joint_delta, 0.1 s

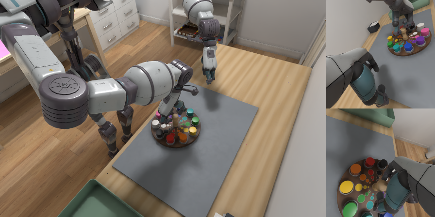R joints 97 21 -108 98 86 -89 -163, 591 1 79, 14 27 -95, -45 -84 -30, 22, tips 24 29 133, 25 87 135, 9 54 92. L joints 78 69 -84 110 82 -39 -12, 614 285 117, 0 0 -100, -65 76 0, 28, tips 24 -25 133, 25 -91 135, 9 -55 92. Torso joints 535. Base. Camera 930 -486 846, -42 50 -76, 82 56 -8

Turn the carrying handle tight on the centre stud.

R500500500500500500502496t501504500i500497500m500500500 L500500500500500500500501t500500500i500500500m500500500 B500500500
